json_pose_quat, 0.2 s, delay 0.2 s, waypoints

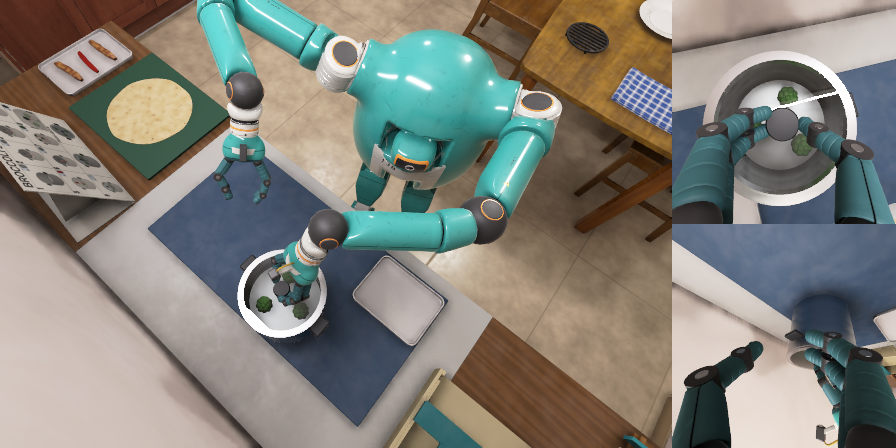R 414 -342 261, 59 9 -80, -37 91 -17, 46, tips 0 -32 145, 12 31 147, -12 31 147. L 578 -179 219, 37 -31 -87, -62 -79 2, 28, tips 0 23 145, 12 -21 146, -12 -22 147. Base. Camera 731 -32 1028, -39 -10 -92, -33 94 4
{"right": {"position": [0.414, -0.342, 0.261], "rotation": [0.312, -0.207, 0.927, -0.022], "gripper": 0.046, "thumb": [0.000, -0.032, 0.145], "index": [0.012, 0.031, 0.147], "middle": [-0.012, 0.031, 0.147]}, "left": {"position": [0.578, -0.179, 0.219], "rotation": [0.092, 0.916, -0.312, 0.233], "gripper": 0.028, "thumb": [0.000, 0.023, 0.145], "index": [0.012, -0.021, 0.146], "middle": [-0.012, -0.022, 0.147]}, "base": [0.000, 0.000, 0.000]}

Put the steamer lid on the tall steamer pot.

{"right": {"position": [0.413, -0.342, 0.261], "rotation": [0.312, -0.206, 0.927, -0.021], "index": [0.012, 0.032, 0.147], "middle": [-0.012, 0.031, 0.146]}, "left": {"position": [0.577, -0.178, 0.218], "rotation": [0.088, 0.918, -0.308, 0.232], "gripper": 0.031, "thumb": [0.000, 0.026, 0.145], "index": [0.012, -0.023, 0.146], "middle": [-0.012, -0.024, 0.147]}, "base": [-0.001, 0.000, 0.000]}
